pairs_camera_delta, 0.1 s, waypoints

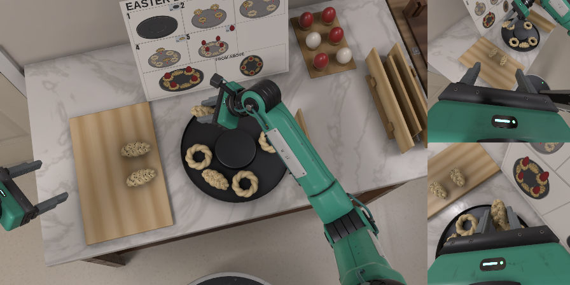R -24 -82 1159, -64 9 76, 22 -93 30, 37. L -340 81 896, 55 -26 79, 68 70 -24, 81. Base. Camera 1149, -1 -32 -95

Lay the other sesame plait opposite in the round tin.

R: position x=+31 y=+0 z=+2 rotation rx=+0.0 ry=+1.3 rz=+4.3 grip=-3 | L: position x=+0 y=+0 z=+0 | base forward=+0 left=+0 turn_left=+0.0
